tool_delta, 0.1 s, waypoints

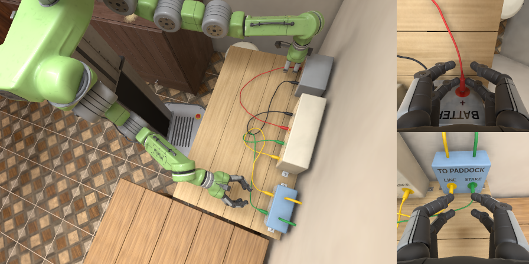R -10 894 17, 76 58 -30, -36 0 -93, 31, tips 18 -24 147, 18 23 147, -18 24 146, -18 -24 147. L 223 942 557, -3 100 1, 38 0 93, 27, tips 18 21 146, 18 -22 146, -18 -12 145, -18 12 145. Base. Camera 1847, -19 94 28, 98 20 0

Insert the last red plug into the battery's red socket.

R500500501501501500501t500500500i500500500m500500500r500500500 L501500500499500499501i500499500m500499500r500500500 B500500500
